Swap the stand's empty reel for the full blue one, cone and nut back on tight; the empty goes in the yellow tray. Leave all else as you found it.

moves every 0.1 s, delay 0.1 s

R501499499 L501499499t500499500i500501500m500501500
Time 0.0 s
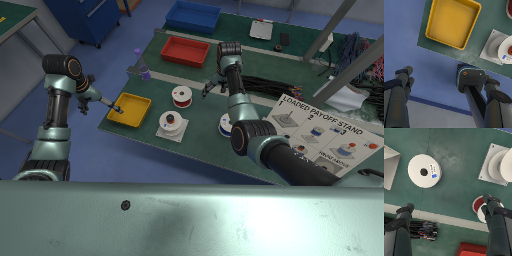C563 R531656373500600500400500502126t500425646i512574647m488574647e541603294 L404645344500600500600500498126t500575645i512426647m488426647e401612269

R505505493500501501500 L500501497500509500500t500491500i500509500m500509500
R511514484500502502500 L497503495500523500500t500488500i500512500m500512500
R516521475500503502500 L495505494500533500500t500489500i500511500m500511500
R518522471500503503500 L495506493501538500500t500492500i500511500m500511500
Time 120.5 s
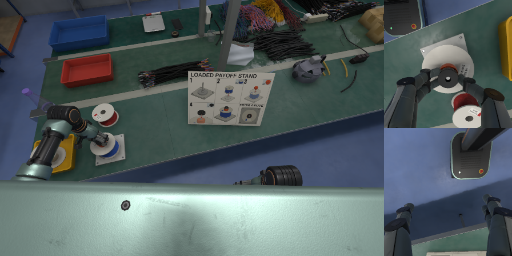C563 R562675270500600500400500502126t500425646i512574647m488574647e566613191 L389679324500600500403500523029t500525644i512479646m488479646e390611244

L500497499500555500500
L500497499500555501500
L500497499501555501500
L500497499501550500500
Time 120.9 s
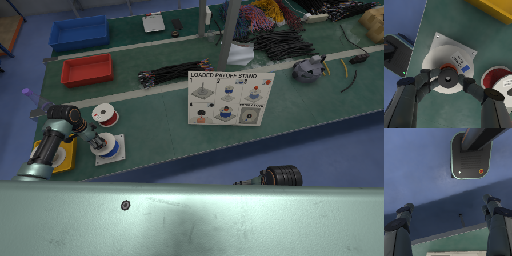C563 R562675270500600500400500502126t500425646i512574647m488574647e566613191 L389679324500600499451500587029t500525644i512479646m488479646e390611245

L500497499500531500500
hold
hold
L500497498501500501500
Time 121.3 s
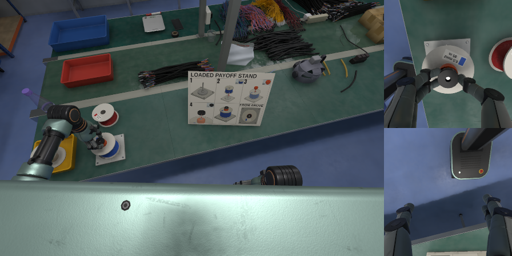C563 R562675270500600500400500502126t500425646i512574647m488574647e566613191 L389679324500600499487501599029t500525644i512479646m488479646e390611245

hold
hold
L500498499500499500500t500478492i500518494m500518494
L500498499500498500500t500492498i500506498m500506498
L500498499501494500500t500501500i500499500m500499500
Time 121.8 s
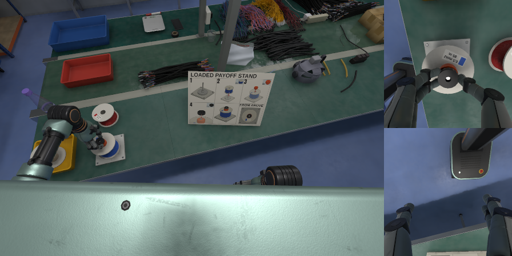C563 R562675270500600500400500502126t500425646i512574647m488574647e566613191 L389679324500600500487500599029t500525644i512479646m488479646e390611245

L500499499501486500500t500502500i500498500m500498500
L500499499500470500500t500503500i500497500m500497500
L501499499500455500500t500503500i500496500m500497500
L501499499500448500500t500503500m500497500
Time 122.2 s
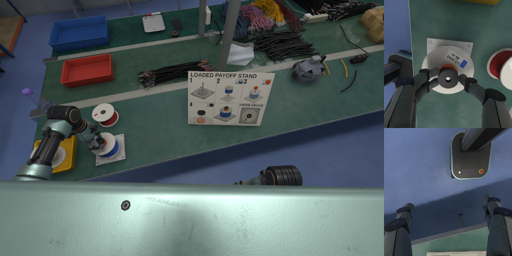C563 R562675270500600500400500502126t500425646i512574647m488574647e566613191 L388679324500600500464500593036t500529645i512476647m488476647e390611245

L501499499500445500500t500500499
L501499499500446500500t500499500i500496500m500497500
L501499500500446500500t500500501m500497500
L501499500500447500500
